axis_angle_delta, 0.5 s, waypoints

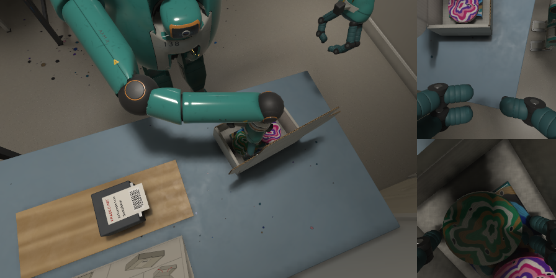R 488 62 42, -1 -1 -100, -86 51 0, 94, tips 0 -57 145, 12 54 147, -12 54 146. L 378 351 234, 14 -24 -96, -99 -2 -14, 24, tips 0 21 130, 12 -20 131, -12 -20 130. Base. Camera 644 -191 742, -29 19 -94, 44 90 4

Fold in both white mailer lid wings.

right position: 0.1 0.0 7.3; rotation: -0.20 -0.95 -0.22 0.1; gripper: 9.0; thumb: 0.0 0.3 0.0; index: 0.0 -0.1 0.0; middle: 0.0 -0.1 0.0
left position: 0.0 0.0 0.0; thumb: 0.0 0.0 0.0; index: 0.0 0.0 0.0; middle: 0.0 0.0 0.1
base: 0.0 0.0 0.0
